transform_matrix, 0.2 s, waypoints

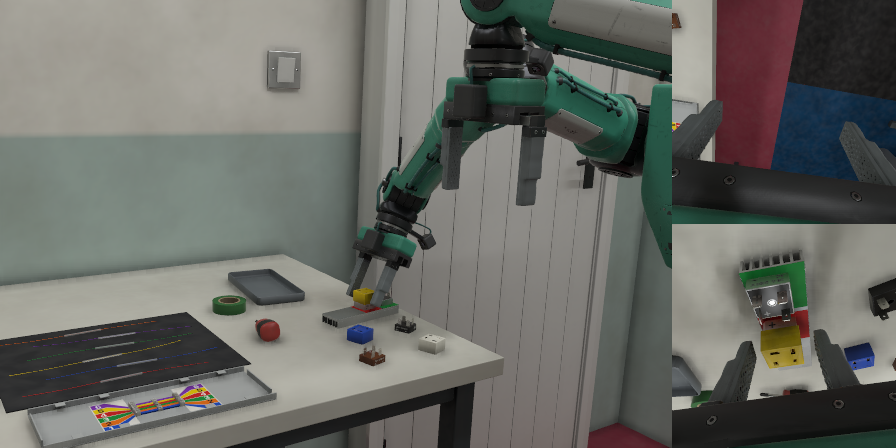R 477 -471 40, 45 6 -89, -14 99 -1, 54. L 628 -30 313, 0 0 -100, 0 100 0, 110. Camera 1206 557 427, -53 -82 -20, -84 53 3
right matrix: -0.879 -0.145 0.454 0.477 -0.131 0.989 0.062 -0.471 -0.458 -0.005 -0.889 0.040; gripper: 0.054
left matrix: -1.000 -0.001 0.000 0.628 -0.001 1.000 0.002 -0.030 0.000 0.002 -1.000 0.313; gripper: 0.110

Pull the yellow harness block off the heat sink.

right matrix: -0.879 -0.145 0.453 0.477 -0.131 0.989 0.062 -0.471 -0.458 -0.005 -0.889 0.040; gripper: 0.014
left matrix: -1.000 -0.001 0.000 0.628 -0.001 1.000 0.001 -0.030 0.000 0.001 -1.000 0.313
